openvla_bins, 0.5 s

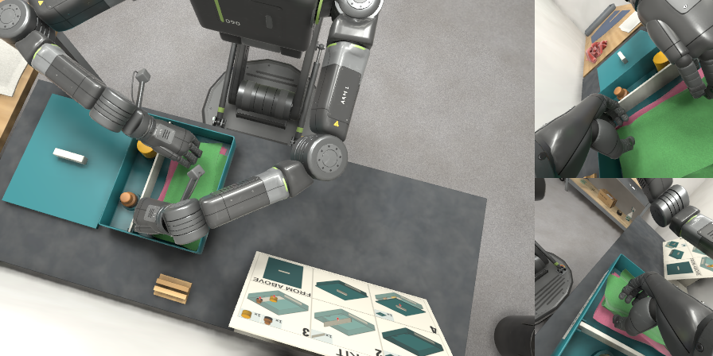R -209 -75 984, 0 25 97, 96 27 -7, 30, tips 15 24 125, 21 69 126, 4 69 125, -13 70 122, -27 73 109. L -250 89 942, -1 25 97, 96 26 -6, 30, tips 15 -25 124, 21 -69 125, 4 -69 125, -13 -70 122, -28 -72 109. Base. Camera 982, 0 -25 -97

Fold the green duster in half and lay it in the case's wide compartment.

130 132 143 128 128 128 81 128 128 128 128 128 128 128 128 128 128 128 128 128 128 128 127 131 141 130 117 131 93 128 129 128 128 127 128 128 127 128 128 127 128 128 127 128 128 128 128
